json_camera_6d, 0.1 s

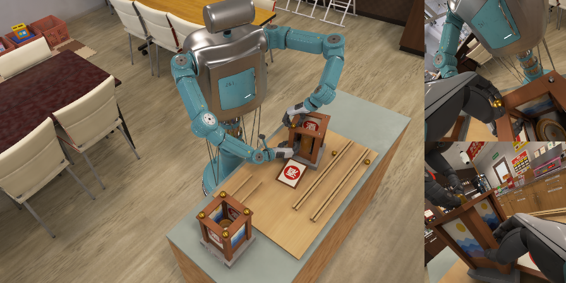R 380 11 1552, 48 -40 78, 87 30 -39, 18, tips 16 29 124, 21 62 125, 4 63 125. L 373 -79 1469, 10 68 73, 97 9 -22, 17, tips 15 -32 123, 23 -62 125, 6 -65 125. Base. Camera 2101, -10 -68 -73
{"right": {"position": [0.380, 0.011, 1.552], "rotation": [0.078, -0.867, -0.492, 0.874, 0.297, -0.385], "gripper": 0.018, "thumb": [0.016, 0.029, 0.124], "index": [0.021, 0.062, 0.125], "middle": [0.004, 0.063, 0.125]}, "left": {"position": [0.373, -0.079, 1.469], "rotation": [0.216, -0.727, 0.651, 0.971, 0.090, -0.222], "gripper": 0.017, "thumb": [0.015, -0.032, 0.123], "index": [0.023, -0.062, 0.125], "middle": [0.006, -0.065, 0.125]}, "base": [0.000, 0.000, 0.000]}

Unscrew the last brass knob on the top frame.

{"right": {"position": [0.380, 0.010, 1.552], "rotation": [0.078, -0.867, -0.493, 0.874, 0.298, -0.384], "gripper": 0.003, "thumb": [0.020, 0.049, 0.118], "index": [0.020, 0.048, 0.120], "middle": [0.004, 0.056, 0.122]}, "left": {"position": [0.373, -0.079, 1.468], "rotation": [-0.249, -0.690, 0.679, 0.964, -0.248, 0.101], "gripper": 0.002, "thumb": [0.017, -0.046, 0.119], "index": [0.022, -0.056, 0.123], "middle": [0.006, -0.058, 0.122]}, "base": [0.000, 0.000, 0.000]}
